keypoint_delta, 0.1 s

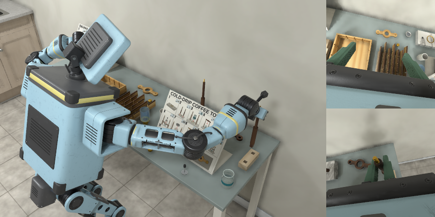R 445 922 1130, 49 68 54, 74 0 -68, 13. L -377 838 1621, 49 72 49, 72 0 -70, 110. Base. Camera 1207, -2 61 79, 100 3 0

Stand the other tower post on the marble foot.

R475494544504503490486503508 L500500500
